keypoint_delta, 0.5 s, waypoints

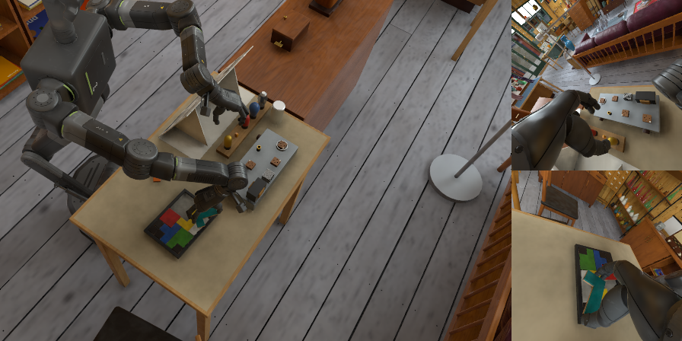R -23 1427 643, 1 100 0, -93 1 -36, 78, tips 15 2 125, 24 96 126, 6 96 125, -10 43 56, -22 42 51. L 35 1183 873, 0 100 0, -99 0 -14, 61, tips 15 -9 124, 24 -85 125, 6 -85 126, -10 -41 66, -21 -39 59. Base. Camera 1495, 9 86 50, 99 -10 0

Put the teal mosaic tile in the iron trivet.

R467514542481501428514499572t501511501i500494501m500494500r500499500l500500500 L500500500495500498504500500t500500500i500500500m500500500r500500500l500500500 B500500500
